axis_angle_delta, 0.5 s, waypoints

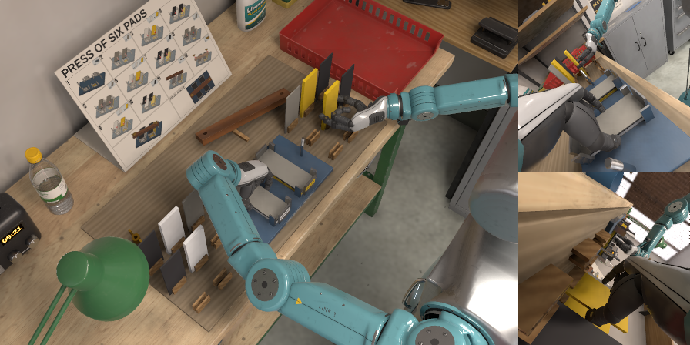R 557 -260 981, 98 2 -19, -2 100 0, 39, tips 15 10 125, 15 84 126, 6 43 74. L 556 43 944, -14 -2 -99, 1 100 -2, 33, tips 16 -14 124, 15 -80 125, 7 -44 67. Base. Camera 114 597 2107, 35 -43 -83, -79 -62 0

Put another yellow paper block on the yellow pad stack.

right position: 0.0 0.0 0.0; gripper: 3.3; thumb: 0.0 0.2 0.0; index: 0.0 -0.7 0.0; middle: 0.0 0.0 0.0
left position: 0.0 0.0 -0.1; gripper: 3.8; thumb: 0.0 0.4 0.0; index: 0.0 -0.4 0.0; middle: 0.0 0.0 0.0
base: 0.0 0.0 0.0
